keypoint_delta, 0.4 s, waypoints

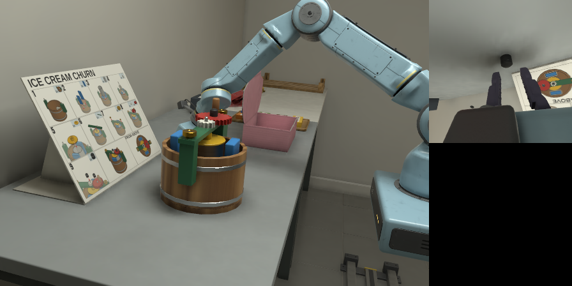R -58 367 1206, -40 88 25, -53 0 -85, 32. Base. Camera 407, 2 28 96, 100 -7 0

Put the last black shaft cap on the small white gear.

R498520498501501499501500499 B500500500
